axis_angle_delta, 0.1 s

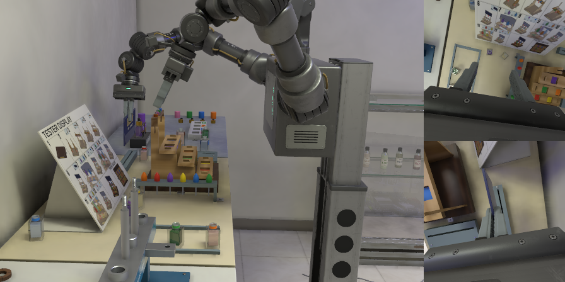R 627 -175 190, 2 34 -94, 100 -1 1, 3. L 457 291 332, 42 0 -91, 0 -100 0, 62. Base. Camera 317 1530 529, 0 -97 -24, -100 -1 2

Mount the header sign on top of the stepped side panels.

right position: -2.9 3.7 4.9; rotation: -0.21 0.92 0.34 0.3; gripper: 0.0
left position: 0.0 0.0 0.0; rotation: -0.47 0.59 -0.66 0.1
base: 0.0 0.0 0.0
